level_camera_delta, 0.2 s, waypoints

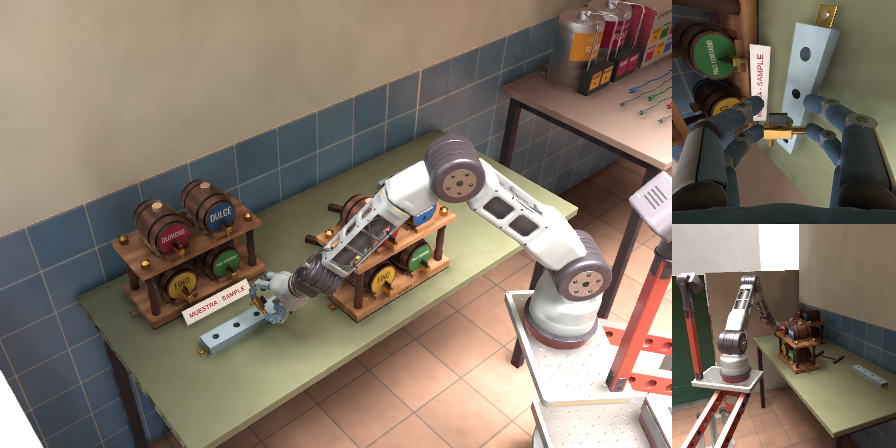R -168 1229 1217, -57 73 39, 57 69 -44, 41, tips 19 -28 146, 18 29 147, -18 32 147, -18 -31 147. Base. Camera 1329, 0 63 78, 100 0 0

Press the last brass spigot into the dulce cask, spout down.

R502500512528475493501t500500500i500501500m500470491r500527492 B500500500
